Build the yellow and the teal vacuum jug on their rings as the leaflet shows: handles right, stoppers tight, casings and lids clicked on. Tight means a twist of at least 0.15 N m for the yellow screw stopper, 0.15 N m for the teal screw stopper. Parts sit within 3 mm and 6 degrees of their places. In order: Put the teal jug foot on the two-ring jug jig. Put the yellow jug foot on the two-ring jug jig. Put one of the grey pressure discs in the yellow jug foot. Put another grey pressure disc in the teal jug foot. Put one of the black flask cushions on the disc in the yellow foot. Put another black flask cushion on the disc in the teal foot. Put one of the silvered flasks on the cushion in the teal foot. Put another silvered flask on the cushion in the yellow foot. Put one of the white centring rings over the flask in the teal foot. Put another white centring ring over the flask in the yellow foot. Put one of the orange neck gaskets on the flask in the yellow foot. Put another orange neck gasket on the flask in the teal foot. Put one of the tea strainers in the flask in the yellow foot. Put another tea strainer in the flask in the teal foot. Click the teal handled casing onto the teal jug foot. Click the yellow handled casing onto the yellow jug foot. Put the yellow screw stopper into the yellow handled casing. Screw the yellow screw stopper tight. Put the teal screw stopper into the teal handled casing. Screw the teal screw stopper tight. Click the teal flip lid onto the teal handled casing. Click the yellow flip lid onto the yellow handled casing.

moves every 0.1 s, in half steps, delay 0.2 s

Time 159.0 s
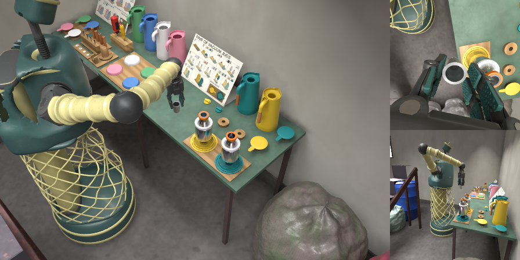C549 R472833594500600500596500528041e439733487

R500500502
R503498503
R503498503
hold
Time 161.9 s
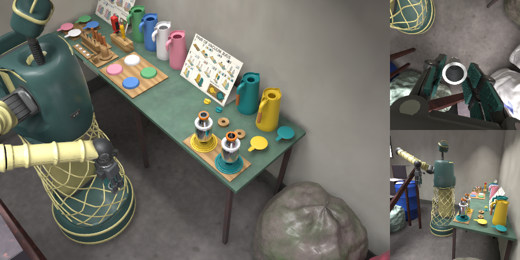C549 R409833472500600500581500441041e306733432

B500500490
R503500503498498500500 B503500497
B510500500
R504500499 B520500500
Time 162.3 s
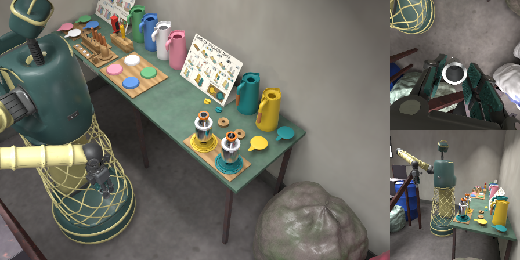C549 R402833468500600500578500437041e295733433

R503502497502500502500 B530500500
B539500500
B547500499
B554500499
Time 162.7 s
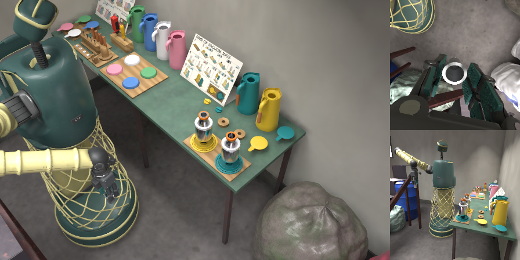C549 R410833461500600500578500438041e302732427

B559500499
B561500499
B563500499
B564500499
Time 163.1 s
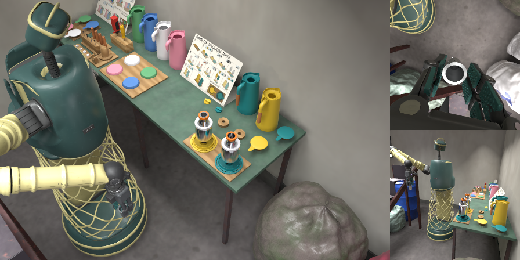C549 R427833444499600500578501437041e318733411

B563500499
B559500499
B553500499
B546500499
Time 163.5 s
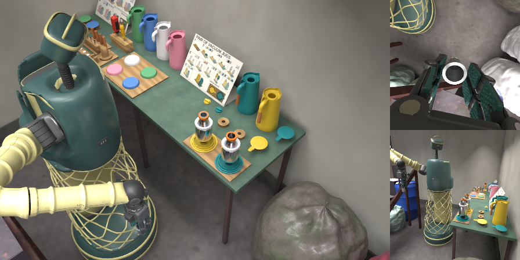C549 R447833424499600500578501437041e337733392

B539500499
B530500499
B520500500
B510500500
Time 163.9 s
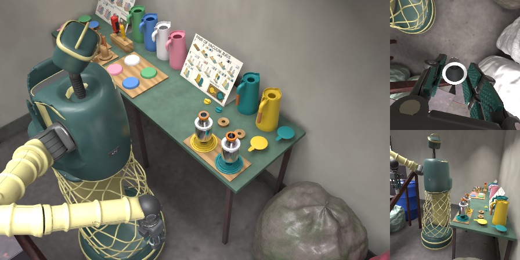C549 R460833411499600500578501437041e352733378

B502500503
B500500509
B500500517
B499500526
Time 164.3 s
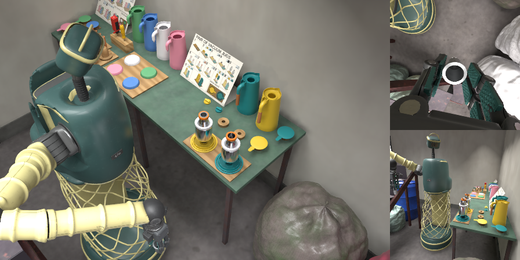C549 R463832409500600500578501437041e356733374

B499500533
R501498504 B499500540
R503498503 B500500547
B500500554
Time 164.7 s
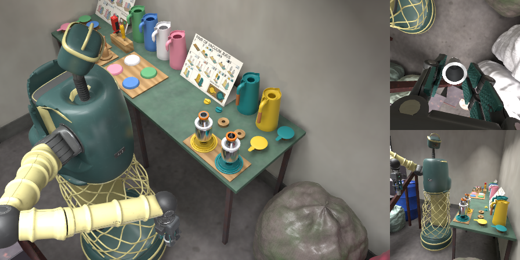C549 R474833416499600500583501444041e369733373

B500500560
B500500564
R501498504 B500500569
B500500574
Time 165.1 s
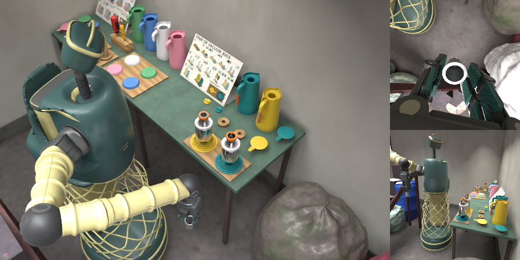C549 R495833435499600500591501459041e396733374

B500500578
B500500578
B500500580
B500500581
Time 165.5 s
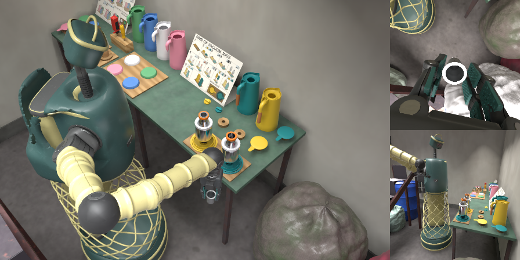C549 R516833465499600500598501482041e433733383

B500500582
B500500580
B500500579
B500500577
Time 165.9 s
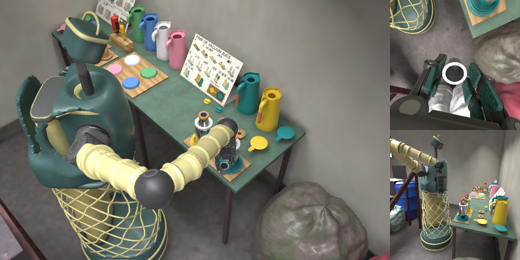C549 R530833502499600500600501506041e470732401

B500500574
B500500570
B500500565
B500500559
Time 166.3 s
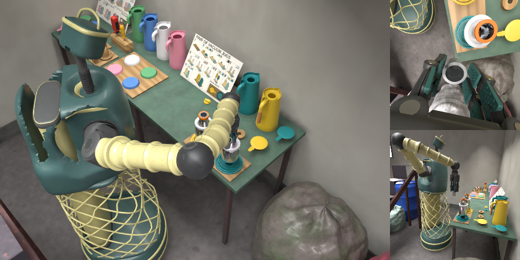C549 R534833538499600500596501529041e500732427

B500500552
B500500547
R500500498 B500500539
B500500532
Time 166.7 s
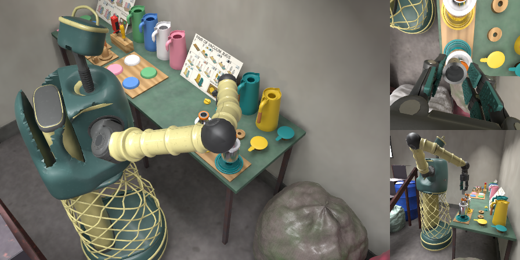C549 R532833566499600499589501546041e519732452

B500500524
R500498498 B500500516
R499498496 B500500508
hold
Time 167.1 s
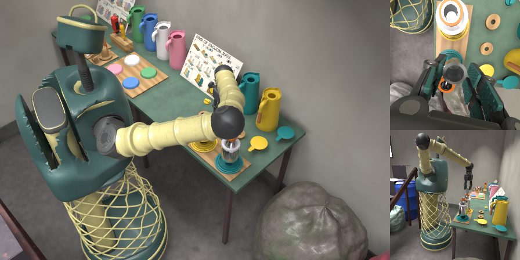C549 R529833580499600499584501554041e527733467

hold
hold
hold
R514506479500508500500
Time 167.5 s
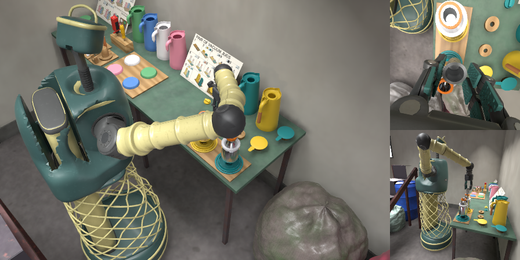C549 R529833580499600500584501554041e528733468

R528512451500518500500
R540518430500524500500e489522433
R544522421500528500500e488528427
R538520432500526500500e486524437
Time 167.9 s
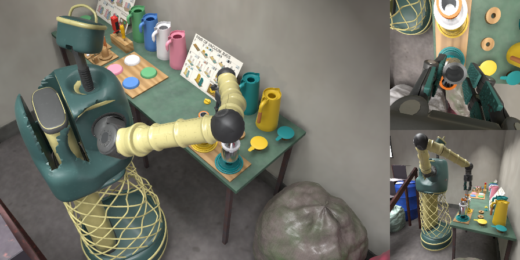C549 R533834573499600500589501546041e527734463

R528512451500518498500e489516457
R513506477498510498500
R503500495
hold
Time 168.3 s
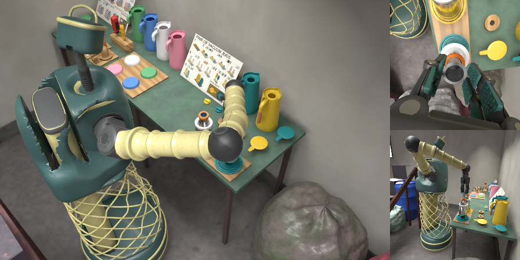C549 R541838560500600501595500531041e524739449

hold
R501526496
R505552493
R503558495e515526503
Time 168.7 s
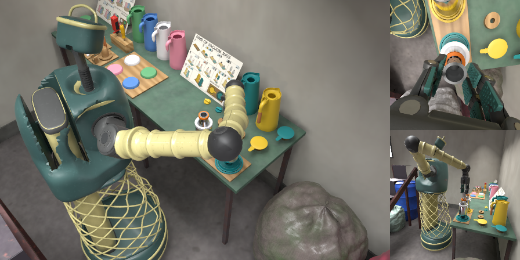C549 R541839560500600500595500530041e524739449

R500550502
R498538502
R498528500
R498514500
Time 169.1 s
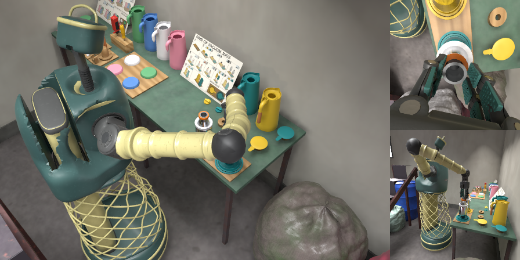C549 R542851559499600500595501530041e527743450

hold
hold
R500502502500500500540
R500502502500500500540
R498502500500500500540
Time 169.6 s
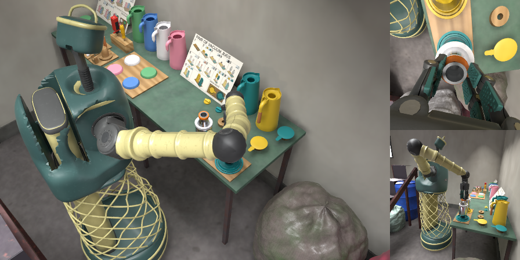C549 R542853559499600500595501530041e528744452

R498500500500500498540
R498498500500500498530
hold
R500494502
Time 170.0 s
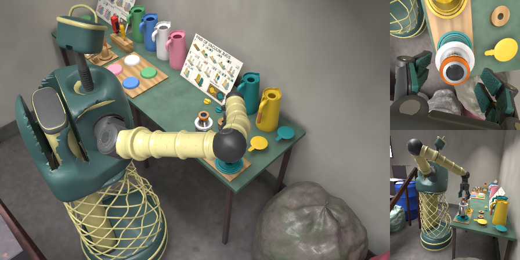C549 R542854559500600500595500530096e528744452

R504474507500506500500
R506452519500514500500e493480508
R513454552500524500500e507480540
R524472581500532500500e517476578
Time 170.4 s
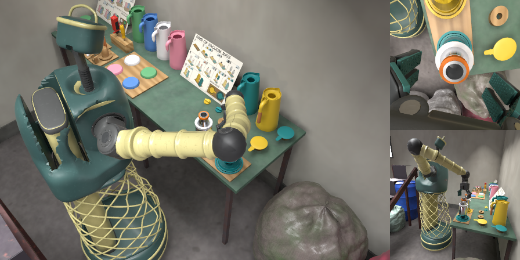C549 R542851560500600500596500529112e528743452

R532490599500534500500e522476602
R533498603502532500500e521484606
R530498602502532500500e519490604
R530498600502532500500e516496603
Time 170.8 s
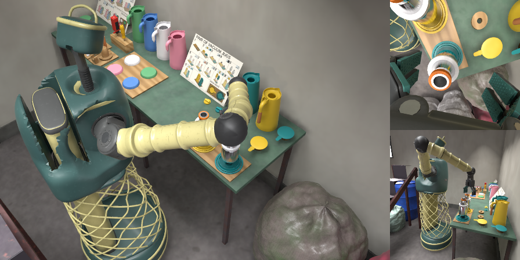C549 R547845575500600499600500507112e531738467

R532502601502532500500e512500602
R531502604502530500500e508504603
R531500604502530500500e506508603
R532498601502532498500e504510602
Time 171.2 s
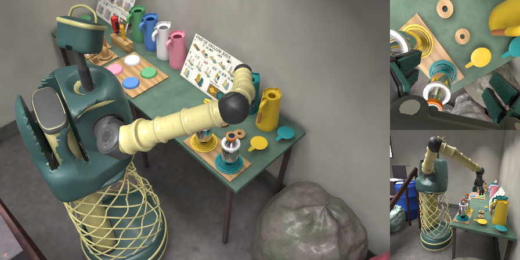C549 R554845598499600499598501482112e534737491

R532502601502532498500e499516600
R532502601502532498500e495518599
R532500601502532498500e493522600
R532500599502532498500e491526598
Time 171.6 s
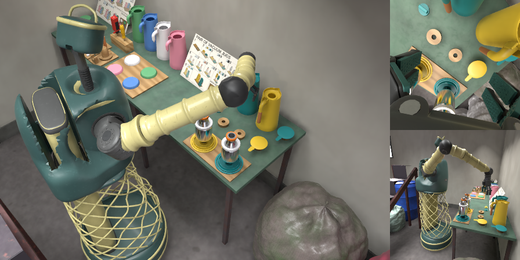C549 R561845620499600499591501459112e535739514

R532500599502532500500e487532599
R532502599502532500500e482536598
R532502598502530498500e479540599
R531500594502528498500e476546597
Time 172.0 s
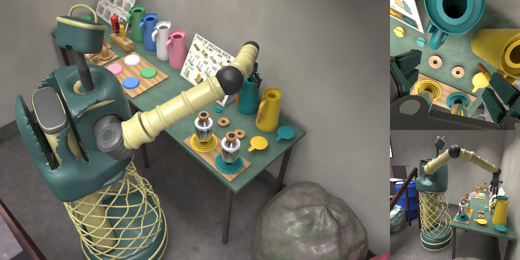C549 R568845643499600499578501437112e533746537

R525500576502524498500e477542581
R518500555502518498500e480532560
R510500528502510498500e490518531
hold
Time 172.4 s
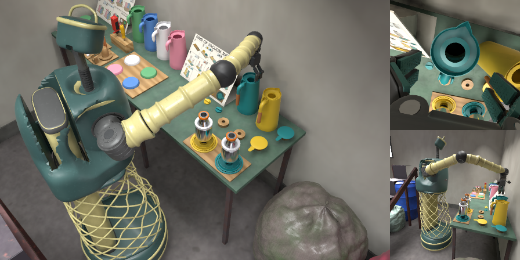C549 R574846663499600500563500422112e528755558

hold
R502498498
hold
hold
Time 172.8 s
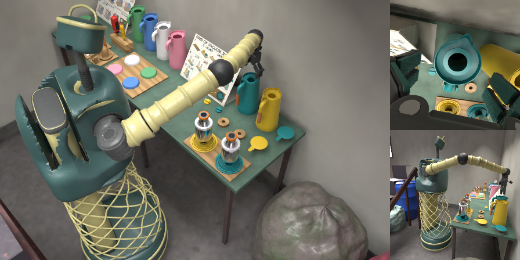C549 R576846667499600500559500419112e526758562

hold
R503498497
hold
hold
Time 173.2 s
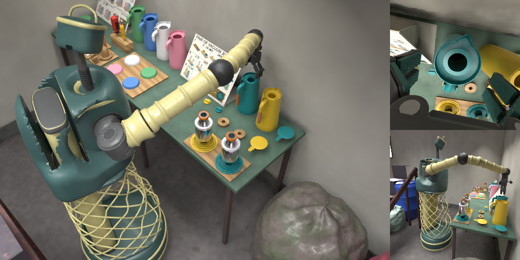C549 R576846667500600500559500419112e526758562

hold
R502522500
R504544499500502500500
R506556499
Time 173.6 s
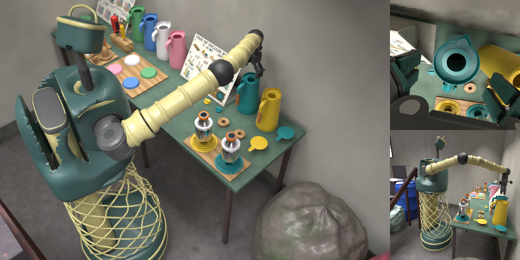C549 R576846667500600500559500419112e526758561

R502556502
R498548502
R500532500500500498500
R500516498e506514499
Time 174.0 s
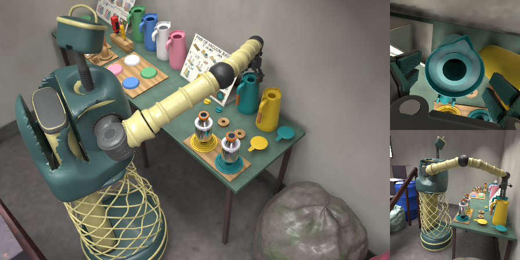C549 R577857667499600500558500419112e527764563

R498506500e503508497
R500500500
hold
hold
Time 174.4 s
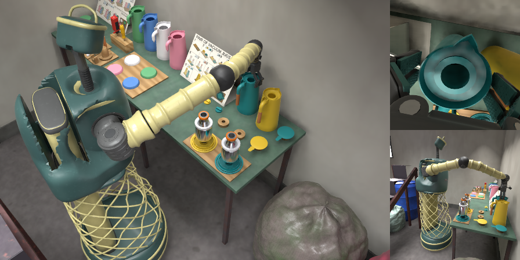C549 R577862667500600500558500419112e528767564

hold
R500500500500500500460
R500500500500500500460
R500498500500500500460
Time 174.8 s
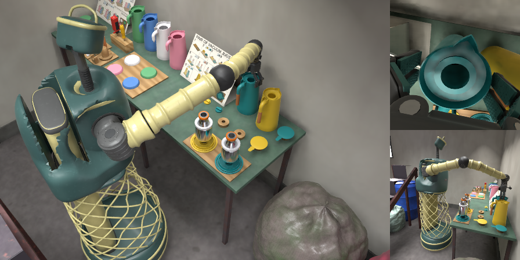C549 R577861667500600500558500419112e528766564

R500500500500500500490
R500484500500496500490
R498458498500490500490
R494426493500482500500
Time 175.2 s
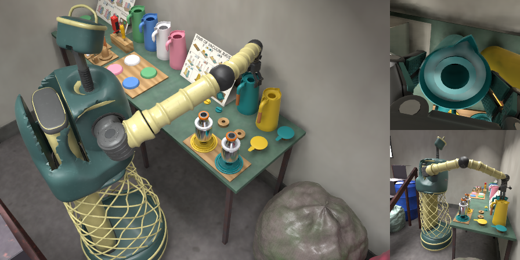C549 R577861667500600500559500419102e528766564

R493406485500472500500e500448471
R488396474500466500500e505442456
R483402461498464500500e506440441
R478410447498462502500e505436431
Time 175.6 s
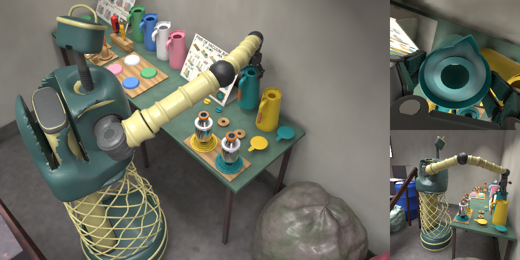C549 R576845664500600500572500430102e527758560

R471418435498462502500e507436419
R469430425500464502500
R465440415500464502500
R464450412498466502500
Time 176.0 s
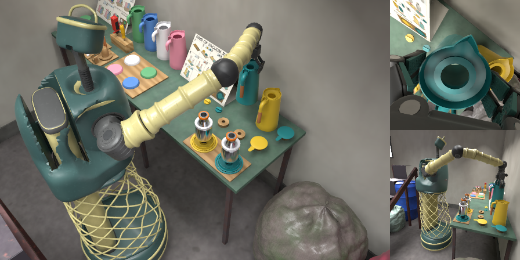C549 R571826652500600500589500454101e529744545

R462454410498468500500e505462401
R460456409498468500500
R461458404498468502500
R461456404498468502500e496478397
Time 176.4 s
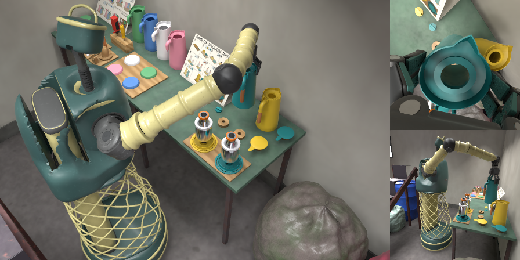C549 R563815633501600501598499478101e530732522

R462456408498468502500e494484399
R462458408498468502500e490486400
R461458406498468500500e487488401
R460458409498468500500e485494403
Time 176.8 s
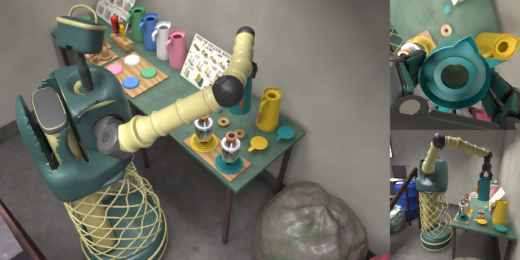C549 R555805612500600501600500503101e529727499

R460456409498468502500e483498401
R462456408497468503500e481502404
R462456408498468500500e479506404
R460458409498468500500e475510405
